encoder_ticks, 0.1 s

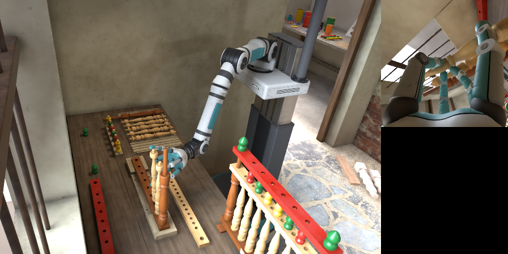R joints -33 79 72 9 -60 -93, 780 424 214, 91 42 -2, -42 91 2, 21, tips 0 -18 144, 90 -29 145, 12 14 146, -13 14 146, -96 -31 142. Torso joints 866. Base. Camera 1078 1321 1004, -37 -77 -52, -92 39 7
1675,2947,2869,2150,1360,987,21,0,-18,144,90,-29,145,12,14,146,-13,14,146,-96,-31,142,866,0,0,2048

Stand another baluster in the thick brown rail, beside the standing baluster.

1677,2952,2861,2148,1362,988,6,0,13,121,90,-29,145,7,-9,132,-6,-13,128,-96,-31,142,866,0,0,2048
